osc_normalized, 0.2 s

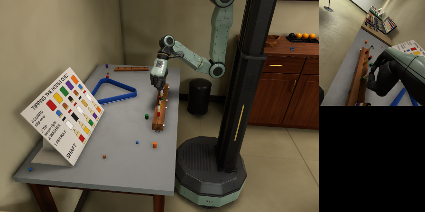R 365 189 121, 1 3 -100, 27 96 3, 2, tips 22 40 128, 25 68 130, 8 55 76, -14 52 68. Base. Camera 250 1323 767, 9 -83 -55, -99 -11 1

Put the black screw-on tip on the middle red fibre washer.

[0.000, 0.000, 0.000, 0.000, 0.000, 0.000, 0.96, 0.000, -0.007, 0.000, 0.000, 0.006, -0.001, 0.000, 0.000, 0.000, 0.000, 0.000, 0.000, 0.000, 0.000, 0.000]
